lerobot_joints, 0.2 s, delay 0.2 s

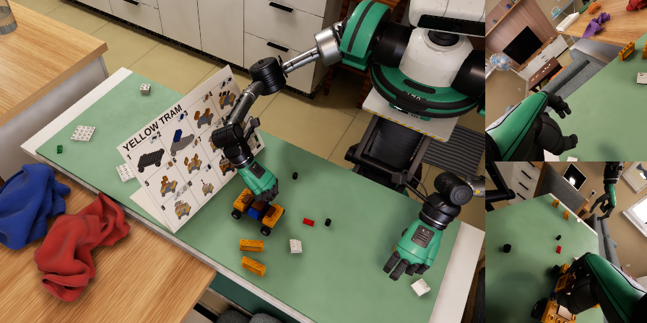R joints 62 45 -40 76 95 -90 -68, 552 -240 84, 1 0 -100, 2 100 0, 14, tips 17 27 124, 16 67 125, 6 45 63, -10 43 56, -22 42 51. L joints 97 48 -87 105 59 -71 59, 578 138 145, 0 -1 -100, -100 6 0, 39, tips 15 -20 125, 24 -74 126, 6 -74 126, -10 -40 66, -21 -39 59. Torso joints 217. Base. Camera 1104 48 1017, -52 -34 -78, -54 84 0
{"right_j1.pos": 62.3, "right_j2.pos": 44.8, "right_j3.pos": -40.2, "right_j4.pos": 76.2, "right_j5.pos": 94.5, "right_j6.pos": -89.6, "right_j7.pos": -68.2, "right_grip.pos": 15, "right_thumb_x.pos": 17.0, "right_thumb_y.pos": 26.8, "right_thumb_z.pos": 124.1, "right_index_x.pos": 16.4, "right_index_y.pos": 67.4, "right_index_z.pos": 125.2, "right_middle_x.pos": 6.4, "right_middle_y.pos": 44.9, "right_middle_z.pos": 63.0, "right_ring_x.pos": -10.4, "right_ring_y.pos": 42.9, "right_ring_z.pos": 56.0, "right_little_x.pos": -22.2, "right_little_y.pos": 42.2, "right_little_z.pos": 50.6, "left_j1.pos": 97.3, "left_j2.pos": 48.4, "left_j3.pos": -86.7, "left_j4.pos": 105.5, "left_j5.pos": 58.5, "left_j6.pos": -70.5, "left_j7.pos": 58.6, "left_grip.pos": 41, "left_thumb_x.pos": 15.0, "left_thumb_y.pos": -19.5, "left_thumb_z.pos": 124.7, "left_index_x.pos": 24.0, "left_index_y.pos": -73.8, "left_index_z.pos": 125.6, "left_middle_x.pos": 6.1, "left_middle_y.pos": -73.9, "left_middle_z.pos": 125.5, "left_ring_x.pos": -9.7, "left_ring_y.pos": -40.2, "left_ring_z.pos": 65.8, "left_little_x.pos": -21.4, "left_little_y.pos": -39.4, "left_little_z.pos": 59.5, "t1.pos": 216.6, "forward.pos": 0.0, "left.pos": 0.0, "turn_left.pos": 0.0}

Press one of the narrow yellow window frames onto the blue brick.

{"right_j1.pos": 63.0, "right_j2.pos": 44.0, "right_j3.pos": -40.4, "right_j4.pos": 75.4, "right_j5.pos": 94.4, "right_j6.pos": -90.1, "right_j7.pos": -68.4, "right_grip.pos": 0, "right_thumb_x.pos": 17.0, "right_thumb_y.pos": 48.8, "right_thumb_z.pos": 117.1, "right_index_x.pos": 18.8, "right_index_y.pos": 45.5, "right_index_z.pos": 118.1, "right_middle_x.pos": 6.5, "right_middle_y.pos": 44.9, "right_middle_z.pos": 62.9, "right_ring_x.pos": -10.6, "right_ring_y.pos": 43.1, "right_ring_z.pos": 56.1, "right_little_x.pos": -21.6, "right_little_y.pos": 41.8, "right_little_z.pos": 51.0, "left_j1.pos": 97.3, "left_j2.pos": 48.4, "left_j3.pos": -86.7, "left_j4.pos": 105.5, "left_j5.pos": 58.5, "left_j6.pos": -70.6, "left_j7.pos": 58.7, "left_grip.pos": 41, "left_thumb_x.pos": 15.0, "left_thumb_y.pos": -20.2, "left_thumb_z.pos": 123.9, "left_index_x.pos": 24.2, "left_index_y.pos": -74.2, "left_index_z.pos": 125.1, "left_middle_x.pos": 6.1, "left_middle_y.pos": -74.1, "left_middle_z.pos": 124.9, "left_ring_x.pos": -9.7, "left_ring_y.pos": -40.2, "left_ring_z.pos": 65.9, "left_little_x.pos": -21.3, "left_little_y.pos": -39.4, "left_little_z.pos": 59.6, "t1.pos": 216.6, "forward.pos": 0.0, "left.pos": 0.1, "turn_left.pos": 0.0}
